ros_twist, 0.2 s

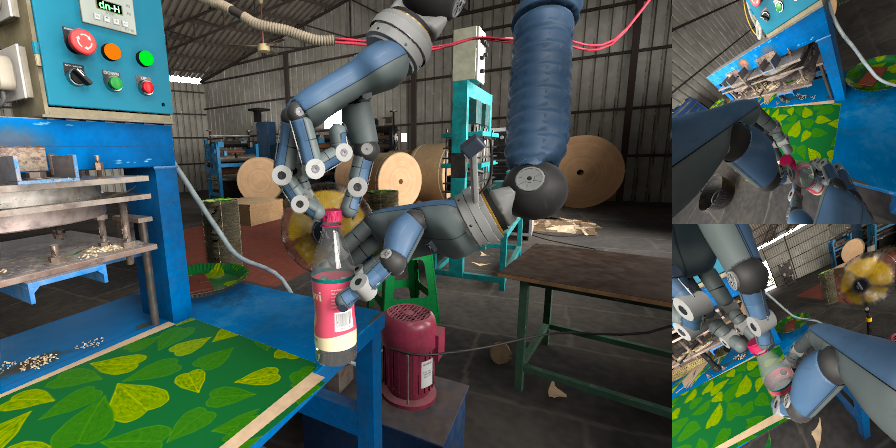R 732 134 161, 46 66 -60, 82 -57 0, 50, tips 26 36 197, 36 112 199, 7 112 199, -22 107 194. L 735 140 293, 0 1 -100, -78 -63 -1, 24, tips 27 -48 198, 42 -98 200, 12 -98 199, -18 -69 90. Camera 438 604 364, 52 -83 -18, -85 -52 -3

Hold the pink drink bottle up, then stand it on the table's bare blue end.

right_twist: {linear: {x: 0.000, y: 0.002, z: -0.001}, angular: {x: 0.00, y: 0.00, z: 0.00}}
right_gripper: {position: 0.036}
right_thumb: {thumb_x: 0.000, thumb_y: 0.000, thumb_z: 0.000}
right_index: {index_x: 0.000, index_y: 0.000, index_z: 0.000}
right_middle: {middle_x: 0.000, middle_y: 0.000, middle_z: 0.000}
right_ring: {ring_x: 0.000, ring_y: 0.000, ring_z: 0.000}
left_twist: {linear: {x: -0.001, y: -0.005, z: 0.000}, angular: {x: -0.03, y: 0.02, z: -1.69}}
left_gripper: {position: 0.008}
left_thumb: {thumb_x: 0.000, thumb_y: 0.000, thumb_z: 0.000}
left_index: {index_x: 0.000, index_y: 0.000, index_z: 0.000}
left_middle: {middle_x: 0.000, middle_y: 0.000, middle_z: 0.000}
left_ring: {ring_x: 0.000, ring_y: 0.000, ring_z: 0.000}
